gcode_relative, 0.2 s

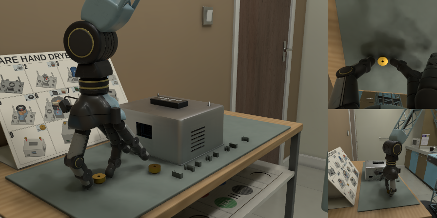R 624 275 31, 0 0 -100, 22 -98 0, 40, tips 0 -32 176, 30 124 158, 0 31 178, -30 120 161. Camera 14 625 339, 73 -64 -24, -66 -75 -1

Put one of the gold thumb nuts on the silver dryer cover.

G91 G1 X-0.1 Y-0.1 Z0.7 A0.2 B0.1 C0.3 S39.0
M100 (thumb) 0.0 1.5 -1.0
M100 (middle) 0.0 -1.7 -0.7
